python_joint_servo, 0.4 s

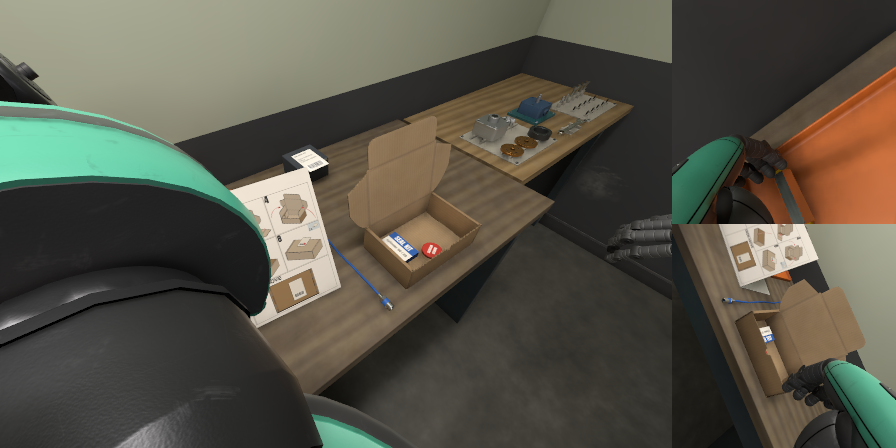R joints 56 14 -22 61 70 -93 -91, 588 -99 247, 29 17 -94, -29 95 8, 88, tips 15 -4 124, 21 98 126, 4 98 125, -12 99 122, -28 99 105. L joints 21 100 -94 66 115 -14 51, 92 786 40, -3 -18 -98, -8 -98 18, 83, tips 15 2 125, 22 -96 125, 4 -96 125, -12 -96 121, -28 -96 107. Torso joints 413. Base. Head 46 46. Camera 59 57 614, 48 50 -72, 72 -70 -1
right.servo_j([0.969, 0.242, -0.381, 1.063, 1.225, -1.623, -1.592])
right.gripper.move(0.088)
right.move_thumb(0.015, -0.004, 0.124)
right.move_index(0.021, 0.098, 0.126)
right.move_middle(0.004, 0.098, 0.125)
right.move_ring(-0.012, 0.099, 0.122)
right.move_little(-0.028, 0.099, 0.105)
left.servo_j([0.365, 1.743, -1.643, 1.156, 2.013, -0.245, 0.893])
left.gripper.move(0.083)
left.move_thumb(0.015, 0.002, 0.125)
left.move_index(0.022, -0.096, 0.125)
left.move_middle(0.004, -0.096, 0.125)
left.move_ring(-0.012, -0.096, 0.121)
left.move_little(-0.028, -0.096, 0.107)
torso.move(0.413)
base.move(0.000, 0.000, 0.000)
head.move(0.800, 0.798)

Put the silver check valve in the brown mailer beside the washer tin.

right.move_thumb(0.015, -0.005, 0.124)
right.move_middle(0.004, 0.099, 0.125)
right.move_ring(-0.013, 0.098, 0.122)
right.move_little(-0.028, 0.098, 0.106)
left.servo_j([0.380, 1.751, -1.651, 1.173, 2.045, -0.259, 0.860])
left.gripper.move(0.050)
left.move_thumb(0.016, -0.028, 0.124)
left.move_index(0.021, -0.080, 0.126)
left.move_middle(0.004, -0.086, 0.125)
left.move_ring(-0.012, -0.094, 0.122)
left.move_little(-0.028, -0.095, 0.108)
